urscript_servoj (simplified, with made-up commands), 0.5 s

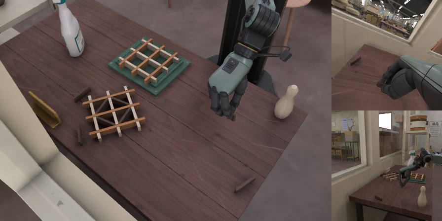R joints -23 7 93 -23 -64 54, 629 173 83, 15 18 -97, 91 -40 6, 2, tips 20 44 148, 33 64 150, 10 67 149, -14 49 72. Torso joints 719. Base. Camera 1151 296 777, -50 -33 -80, -52 85 -2
servoj([-0.3942, 0.1191, 1.6228, -0.3997, -1.1121, 0.9363])
rq_move(250)
set_thumb([0.020, 0.044, 0.148])
set_index([0.033, 0.064, 0.150])
set_middle([0.010, 0.067, 0.149])
set_ring([-0.014, 0.049, 0.072])
set_torso([0.719])
set_base([0.000, 0.000, 0.0000])

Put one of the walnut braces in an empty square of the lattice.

servoj([-0.2385, -0.0271, 1.8677, -0.4001, -1.2178, 0.9275])
rq_move(255)
set_thumb([0.023, 0.075, 0.134])
set_index([0.027, 0.047, 0.143])
set_middle([0.007, 0.052, 0.141])
set_ring([-0.014, 0.050, 0.069])
set_base([0.000, 0.000, -0.0001])
